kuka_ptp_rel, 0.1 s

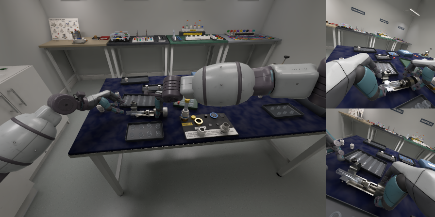R joints 128 33 -107 106 51 -57 90, 790 20 32, -1 20 -98, 100 3 0, 24, tips 21 26 153, 22 86 155, 9 56 78. L joints 63 50 -24 106 76 -48 37, 780 205 71, 3 -74 -67, -100 4 -8, 18, tips 21 -31 153, 23 -85 155, 9 -54 93. Torso joints 306. Base. Head -1 40. Camera 256 -2 504, 76 -2 -65, -2 -100 0

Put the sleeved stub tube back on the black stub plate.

R: GRIP(8.8)
L: PTP_REL {A1 0.02, A2 -0.09, A3 -0.10, A4 0.07, A5 -1.04, A6 -0.22, A7 2.01}
L: GRIP(18.1)
